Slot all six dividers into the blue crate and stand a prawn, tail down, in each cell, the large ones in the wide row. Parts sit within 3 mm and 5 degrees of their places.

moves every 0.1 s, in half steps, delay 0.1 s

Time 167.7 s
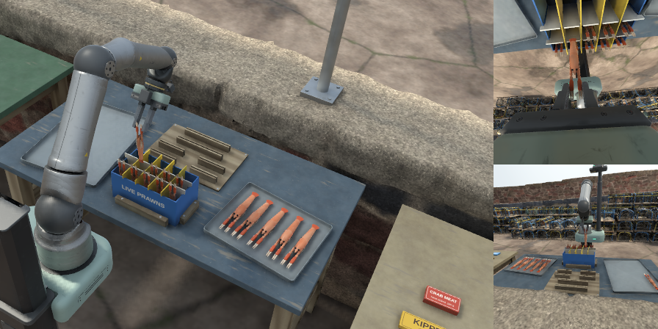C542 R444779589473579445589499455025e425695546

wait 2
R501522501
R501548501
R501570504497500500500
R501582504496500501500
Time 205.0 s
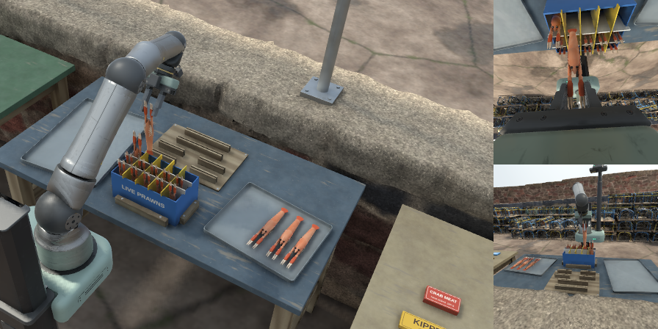C542 R450770598473580446590501456033e445701545

hold
R501522501
R501548504499500501500
R501570504496500501500
R501582504494500503500e525536526
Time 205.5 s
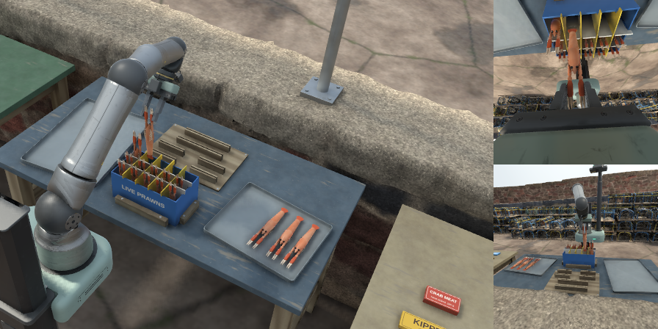C542 R450777599472579445590501456033e446703546

R501590504
R503592503
R500584503
R500572500
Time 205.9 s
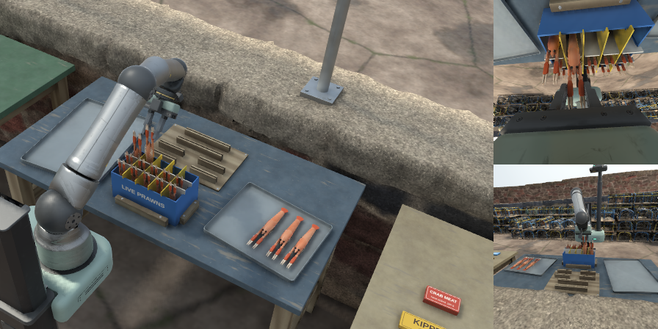C542 R450797600471577444590501456033e450711552

R500550500
R500530500
R500516500
R500508500
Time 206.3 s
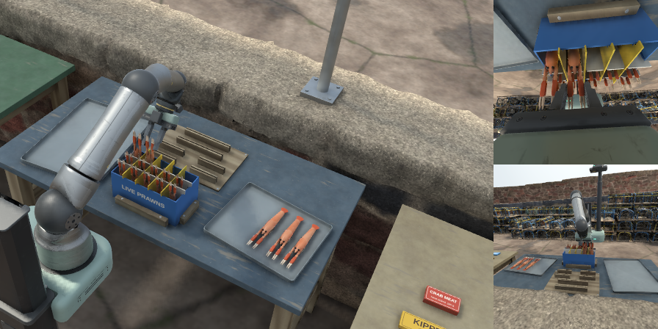C542 R450807600471577444590501456033e452716555

R500502500
R500502500
hold
hold
hold
R500500500
hold
hold
hold
R500500500500500500510
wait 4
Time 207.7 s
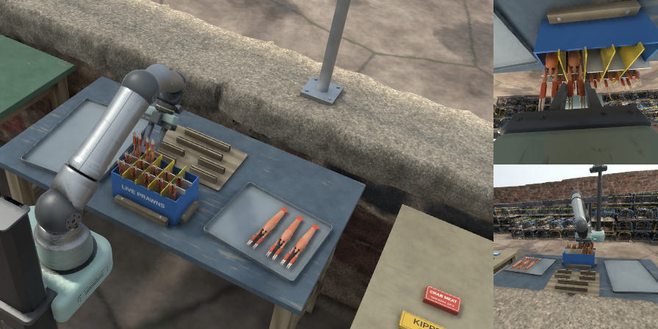C542 R450807600471578444590501456033e452716556

hold
hold
hold
hold
